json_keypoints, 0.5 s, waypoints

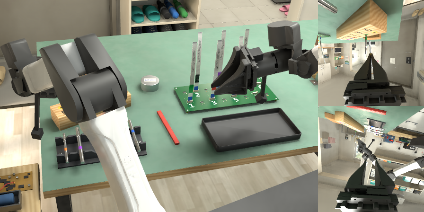R 419 -33 163, 26 94 -21, -96 24 -13, 25. L 633 321 112, 72 -54 -42, 56 82 -11, 2. Camera -244 478 721, 71 -37 -60, -43 -90 5
{"right": {"points": [387.4, -146.6, 187.9, 440.2, -38.7, 166.2, 397.2, -28.0, 160.4]}, "left": {"points": [546.0, 386.0, 162.6, 639.2, 329.8, 110.8, 626.7, 311.4, 113.2]}}

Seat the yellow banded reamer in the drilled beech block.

{"right": {"points": [387.3, -146.5, 187.9, 440.3, -38.7, 166.2, 397.3, -28.0, 160.4]}, "left": {"points": [553.1, 390.9, 149.7, 648.3, 333.1, 103.9, 636.4, 317.0, 103.8]}}
